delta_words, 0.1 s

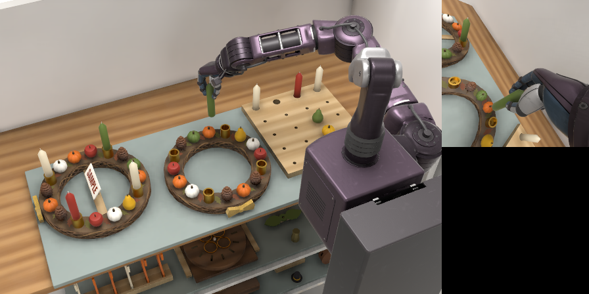R -40 996 1161, 0 100 0, -71 0 70, 14, tips 13 25 104, 20 52 105, 5 53 105, -9 35 47, -18 35 43. Base. Camera 2074, -1 72 69, 100 1 0

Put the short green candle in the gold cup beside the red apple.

R left 42 down 1 near 37 ccw 1 close 14t501512496i499494499m500494498r500500500l500500500 B500500500
